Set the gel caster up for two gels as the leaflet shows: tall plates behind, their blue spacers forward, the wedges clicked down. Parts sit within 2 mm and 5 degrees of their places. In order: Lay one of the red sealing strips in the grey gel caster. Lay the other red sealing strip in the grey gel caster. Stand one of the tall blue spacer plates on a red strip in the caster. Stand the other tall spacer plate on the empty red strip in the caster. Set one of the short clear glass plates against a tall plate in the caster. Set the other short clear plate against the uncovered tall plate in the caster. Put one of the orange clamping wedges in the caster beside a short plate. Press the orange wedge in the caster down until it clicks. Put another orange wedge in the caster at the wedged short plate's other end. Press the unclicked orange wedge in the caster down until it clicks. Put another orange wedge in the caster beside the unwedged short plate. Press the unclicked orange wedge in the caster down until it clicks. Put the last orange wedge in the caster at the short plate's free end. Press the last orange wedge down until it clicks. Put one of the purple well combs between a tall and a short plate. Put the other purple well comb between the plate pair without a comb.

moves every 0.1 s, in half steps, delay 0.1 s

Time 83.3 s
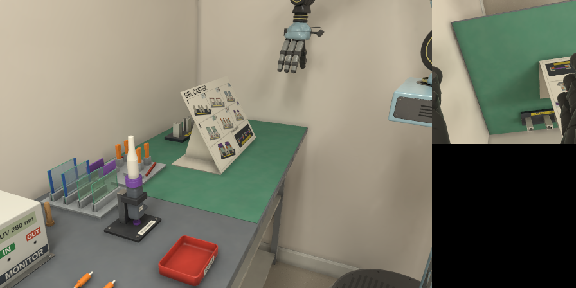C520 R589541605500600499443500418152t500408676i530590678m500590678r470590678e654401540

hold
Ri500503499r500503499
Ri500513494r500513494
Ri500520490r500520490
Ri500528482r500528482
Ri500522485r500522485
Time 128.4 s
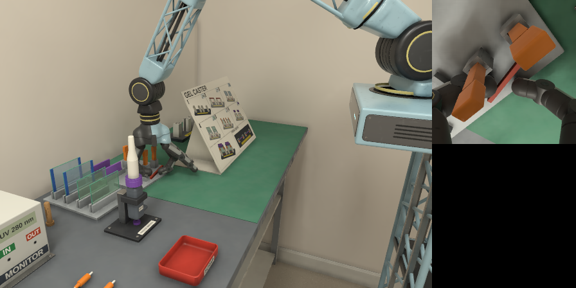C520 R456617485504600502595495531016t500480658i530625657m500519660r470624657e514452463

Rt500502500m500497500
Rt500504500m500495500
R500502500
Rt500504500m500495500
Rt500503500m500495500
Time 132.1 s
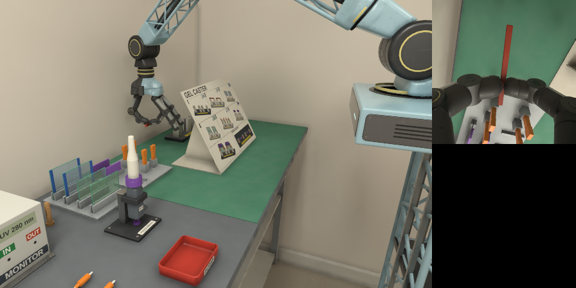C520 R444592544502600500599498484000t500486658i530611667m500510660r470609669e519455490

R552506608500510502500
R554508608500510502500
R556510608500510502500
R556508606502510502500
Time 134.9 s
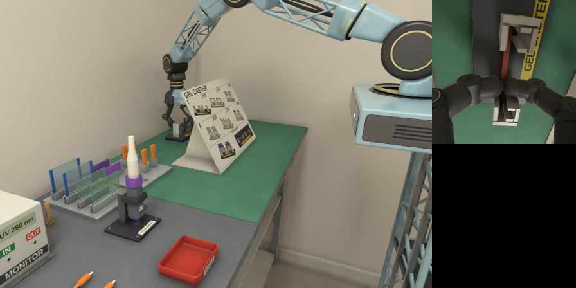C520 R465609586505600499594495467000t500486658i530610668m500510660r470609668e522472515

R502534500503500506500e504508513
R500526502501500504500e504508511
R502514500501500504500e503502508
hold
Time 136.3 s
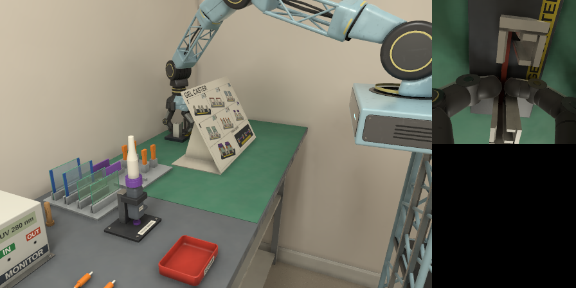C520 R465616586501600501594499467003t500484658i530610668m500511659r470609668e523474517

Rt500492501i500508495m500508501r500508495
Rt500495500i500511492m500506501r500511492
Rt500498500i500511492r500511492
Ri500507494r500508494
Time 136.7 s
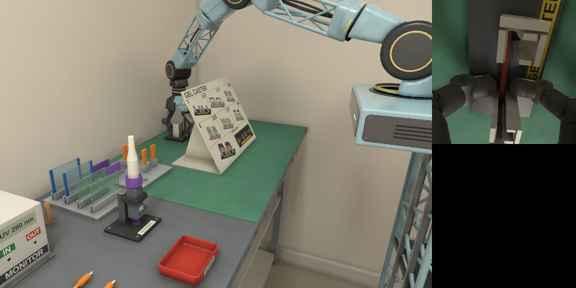C520 R465616586501600501594499467016t500478658i530619662m500518660r470619662e523474517

Rt500501500i500505496r500505496
R500490500
R500472500i500503497r500501499
R500442500i500502498r500501499
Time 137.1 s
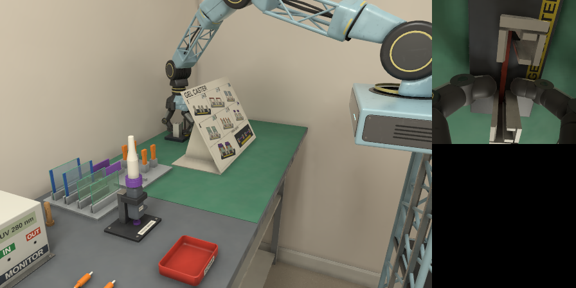C520 R465614587501600501594499467015t500479658i530623658m500518660r470624658e523472517

R500414500
R496400489i500503497
R486400470
R475424441
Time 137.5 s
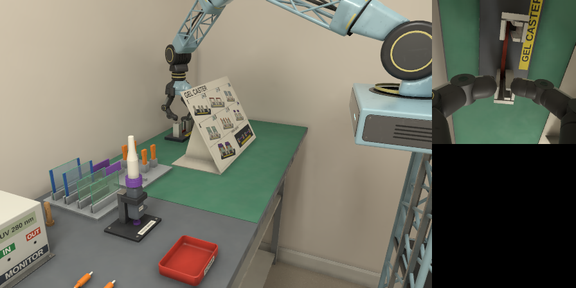C520 R464595584500600501594500467015t500479658i530623659m500518660r470624657e526460511

R464458415
R455486396
R450496391e481482438
R452496393
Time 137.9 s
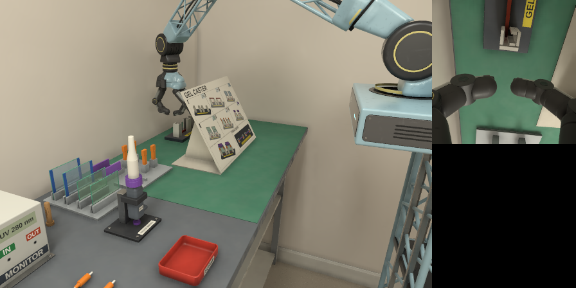C520 R456590565501600501594499467015t500479658i530623659m500518660r470624657e523453499

R454496392
R456496392
R456494390
R460494389
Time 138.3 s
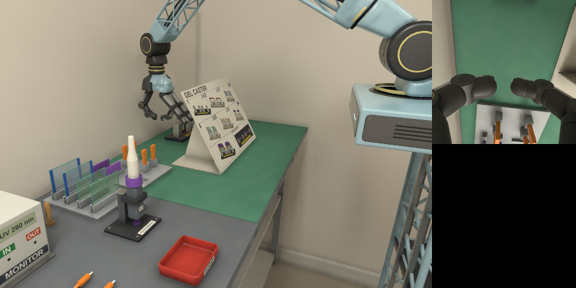C520 R447589544501600501594499467015t500479658i530623659m500518660r470624657e520450486

R464494389
R469496396500486500500
R478496411500460500500e503484471
R485496428498434498500
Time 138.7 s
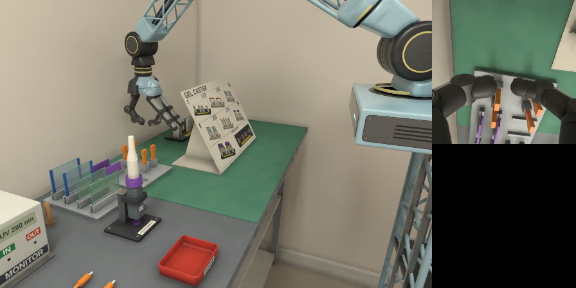C520 R441588525501600502596499472015t500479658i530623659m500518660r470624657e518449476

R487494441498420498500
R488496443498414498500
R489498441498412500500
R492496443498412500500
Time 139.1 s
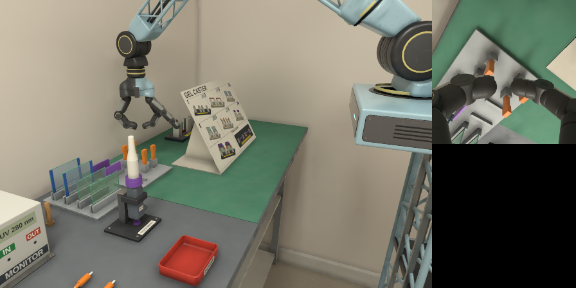C520 R438587511501600501594499535015t500479658i530623659m500518660r470624657e521445475

R494496442498412500500
R493496440500412498500
R495496440500412498500e508490513
R495496440500414498500
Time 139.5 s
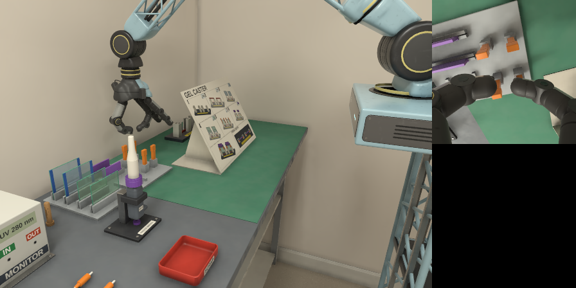C520 R437587499501600501555498583015t500479658i530623659m500518660r470624657e522443476

R496496442498414500500
R495498438498412500500
R493496438498412500500
R491494439498412498500
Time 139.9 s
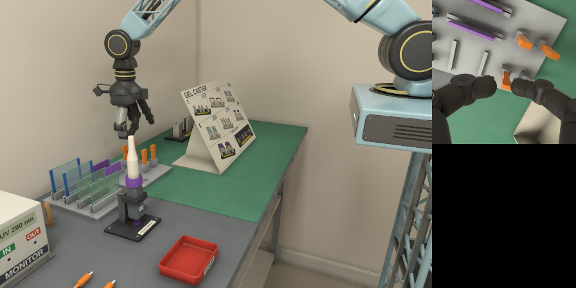C520 R436586487500600501497499600015t500479658i530623659m500518660r470624657e524441478

R488496443500414498500
R486496444500414500500e497510515
R482496446498414500500
R481494451498412500500
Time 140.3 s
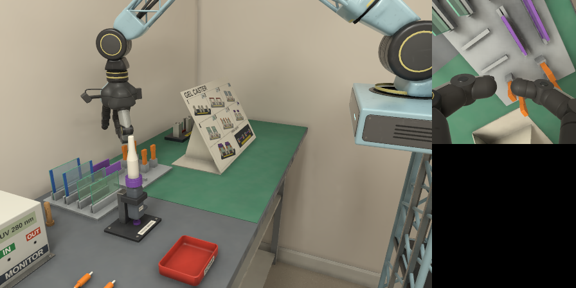C520 R433585475500600501440499580015t500479658i530623659m500518660r470624657e523443480

R479496451500412498500
R477498451500412498500
R473498454498414500500
R470496459498414500500
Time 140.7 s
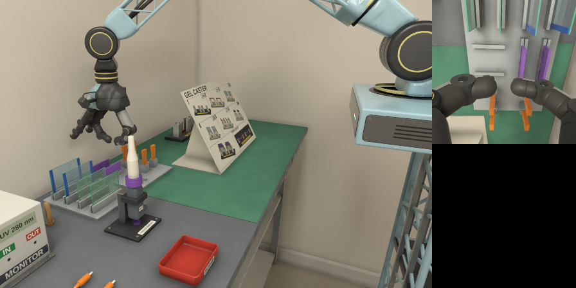C520 R429584467501600501407500538015t500479658i530623659m500518660r470624657e521446482

R468496459500412500500e483534517
R466496459500412500500
R465498464500412500500
R461496466498412500500
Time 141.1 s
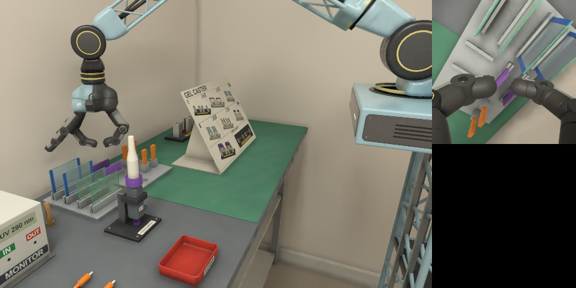C520 R423583458500600500403500477015t500479658i530623659m500518660r470624657e518452485

R459496465500412500500
R458498469500414500500
R458498471500416500500
R464504480500432500500
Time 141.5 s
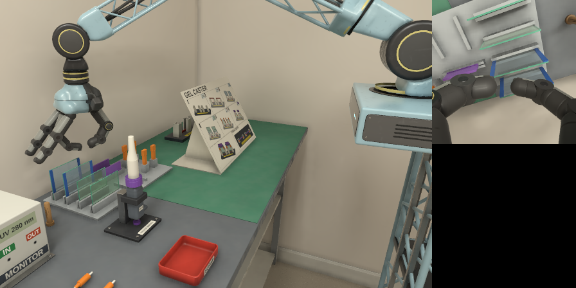C520 R414583452501600500433501425015t500479658i530623659m500518660r470624657e514461485

R476516488500456502500e484538501
R487518494500480502500
R496512499
hold
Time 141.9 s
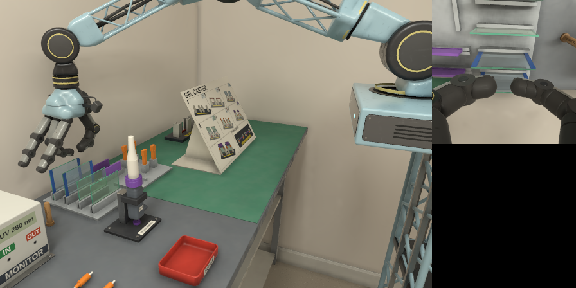C520 R410585450500600500457500410015t500479658i530623659m500518660r470624657e510469485

hold
hold
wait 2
Rt500497503m500503503
Rt500483514m500518513
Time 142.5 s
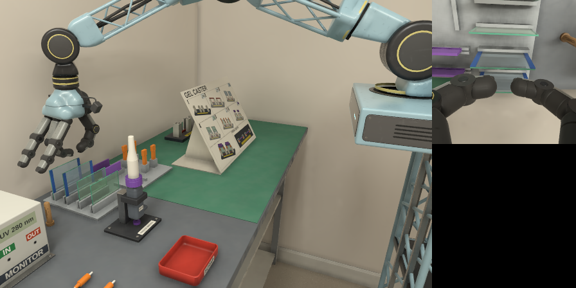C520 R410585449500600500456500410015t500479658i530623659m500518660r470624657e510469485

Rt500460522m500544521
Rt500442517m500559516
Rt500446507m500553505
Rt500462497m500533497
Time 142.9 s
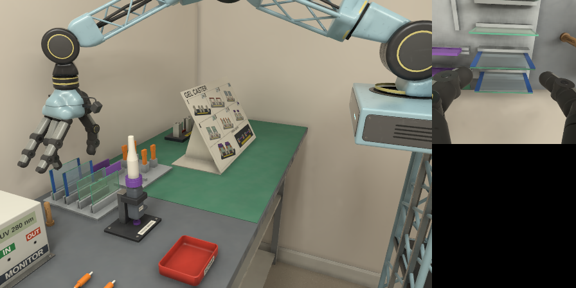C520 R410585449500600500456500410125t500428681i530623659m500576681r470624657e510469485

Rt500480495
Rt500491497
hold
R500504500t500501500i500502498m500497500
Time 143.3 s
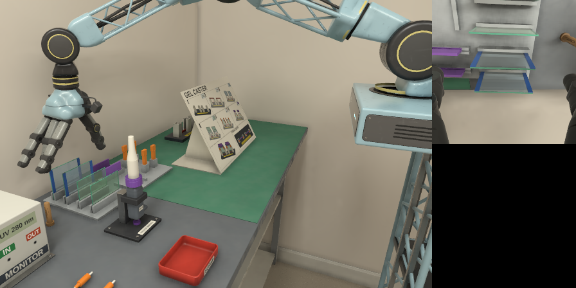C520 R410585449500600500456500410152t500408676i530623659m500590678r470624657e510469485

R500516500500498500500t500506500m500493500
R500530500t500510500m500490500
R500540502498496500500t500510499m500490499
R500538502t500509499m500490499
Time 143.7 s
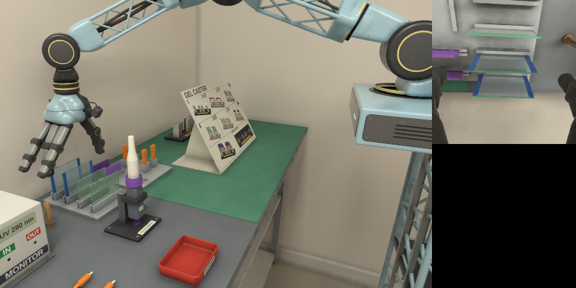C520 R410591449500600500458500409139t500417677i530622660m500579678r470624657e509472485

R502532502t500508499m500490499
R502522500t500507500m500490500
Rt500507500m500494501
Rt500507500m500496501
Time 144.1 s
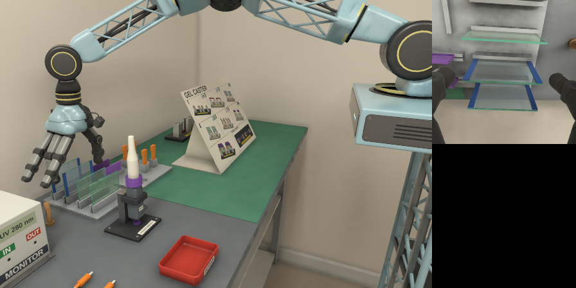C520 R410595449500600499458499409120t500425676i530622660m500569678r470624657e508475485

Rt500499500m500497500
Rt500499500i500502498m500492500r500498502
Ri500503497m500499500r500500499
Rt500504499m500501500
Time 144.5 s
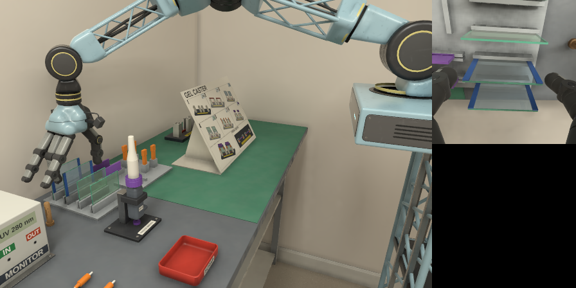C520 R410595450500600499458499409113t500427676i530621660m500563678r470624658e508475485

Rt500505500i500505496r500501499
hold
R500498502t500502500
Ri500501499
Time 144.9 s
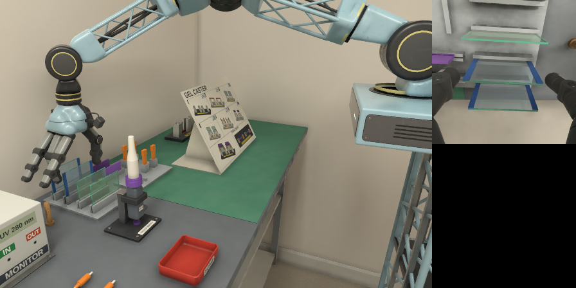C520 R410595450500600499458499409110t500431676i530625657m500565678r470625657e508475485

hold
R500500500
Rt500501500m500499500
Rt500504500m500495500
hold
Rt500504500m500495500
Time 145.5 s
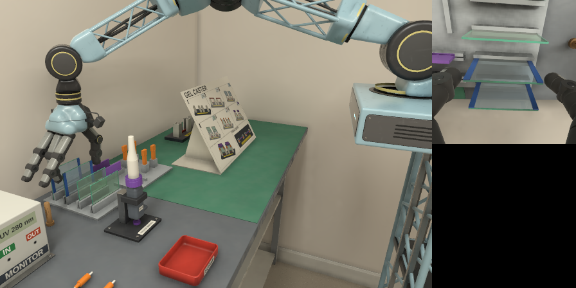C520 R410595450500600499458499409104t500434676i530625657m500562678r470625657e508475485

Rt500503500m500495500
Rm500495500
Rt500503500m500495500
Rt500504500m500501500
Rt500501500i500499501m500497500
Rt500504500i500496503m500492500r500496504
Rt500506500i500493506m500486499r500493506
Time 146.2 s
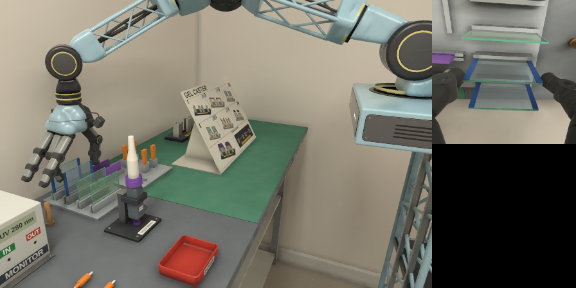C520 R410595450500600500458499409098t500437676i530625657m500559678r470625657e508475485

Rt500507500i500493506r500493506
R500498500t500509500i500492506m500486499r500492506
R500488500t500510500i500492506r500492506
R500472500i500492506r500492506
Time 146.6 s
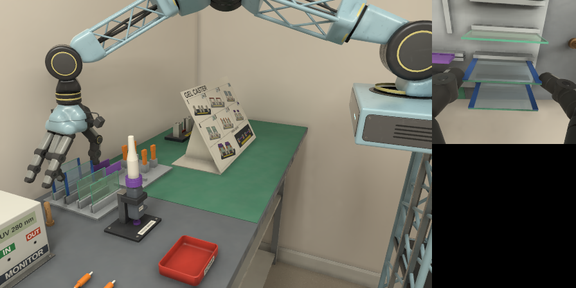C520 R410595450500600500458499409095t500437676i530615664m500556678r470616664e508474485

R500444500i500492505r500492505
R503424504i500492505r500492505
R507406517i500493505r500493504e523450514
R517406538i500492504r500492504e532446531
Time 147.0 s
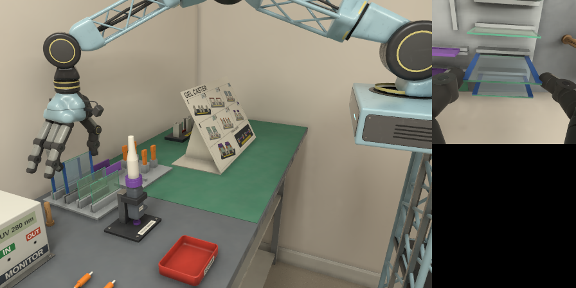C520 R410586450499600500458499409095t500438676i530607670m500556678r470607670e510469485

R529432568i500495502
R540466596i500500499r500494503
R544492610i500497501r500494503
R545498614500498498500i500494503
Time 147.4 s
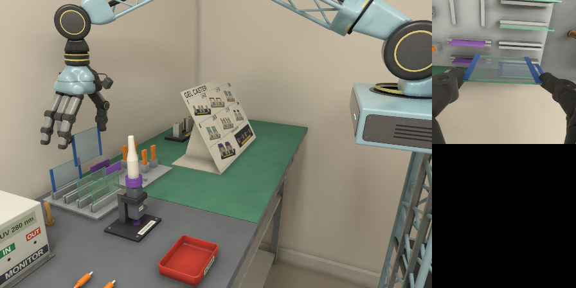C520 R416572465499600500458499409095t500438676i530601673m500556678r470599674e520457497

R545500612e545482569
R545500612e545486569
R547502613
R547502612
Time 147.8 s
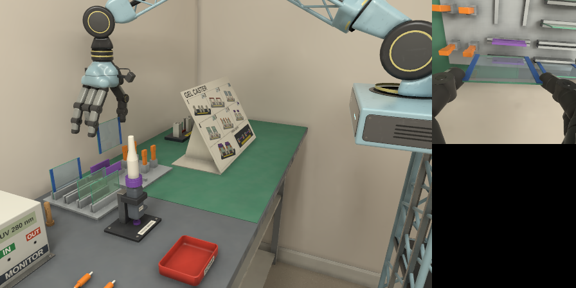C520 R425572487500600499459499409095t500438676i530595676m500556678r470595676e529453511

R547500611
R545500612
R545500614e547498559
R545500612500498500500
